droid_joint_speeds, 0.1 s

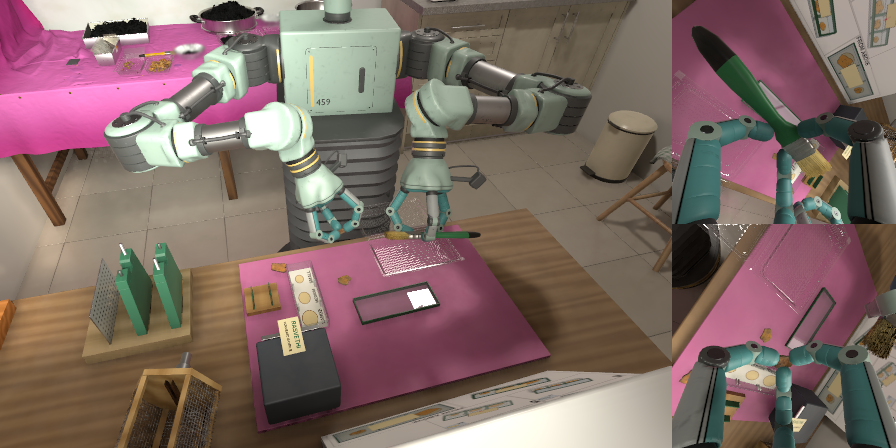R joints 84 36 -78 121 -128 88 -140, 470 -41 130, 24 40 -88, 90 25 35, 14, tips 0 -15 132, 13 7 132, -13 7 132. L joints 91 34 -82 120 -150 109 47, 527 102 157, 50 -8 -86, 86 -4 50, 30, tips 0 25 132, 17 -11 131, -21 -12 132. Torso joints 296. Base. Camera 1051 -126 688, -73 9 -67, 12 99 1

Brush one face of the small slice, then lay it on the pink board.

[0.03, -0.41, -0.32, -0.22, -0.11, 0.57, -0.04, 1.00, 0.000, 0.000, 0.000, 0.000, 0.000, 0.000, 0.000, 0.000, 0.000, 0.03, -0.03, -0.06, 0.01, -0.09, 0.06, 0.07, 0.89, 0.000, 0.000, 0.000, 0.000, 0.000, 0.000, 0.000, 0.000, 0.000, 0.002, 0.000, 0.000, 0.00]
